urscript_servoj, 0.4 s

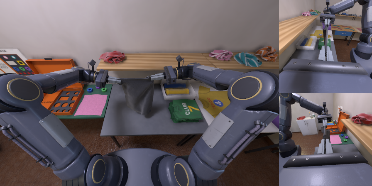R joints -5 25 -13 89 62 86 -114, 486 -77 426, -1 98 -22, 100 1 0, 4. L joints 6 24 -7 90 57 86 -117, 483 125 403, 3 -97 -24, -100 -3 0, 3. Torso joints 522. Base. Head 0 48. Camera 52 0 774, 67 0 -74, 0 -100 0
servoj([-0.0886, 0.4350, -0.2256, 1.5470, 1.0867, 1.4928, -1.9955]) # right
rq_move(246) # right
servoj([0.1050, 0.4185, -0.1192, 1.5647, 1.0013, 1.5011, -2.0366]) # left
rq_move(248) # left
set_torso([0.522])
set_base([0.000, 0.000, 0.0000])
set_head([0.0019, 0.8368])

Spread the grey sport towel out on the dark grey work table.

servoj([-0.0750, 0.4513, -0.2239, 1.5590, 1.0949, 1.4916, -2.0249]) # right
rq_move(255) # right
servoj([0.0975, 0.4110, -0.1261, 1.5280, 0.9660, 1.5185, -1.9995]) # left
rq_move(255) # left
set_base([0.000, 0.000, -0.0001])
set_head([0.0045, 0.8361])
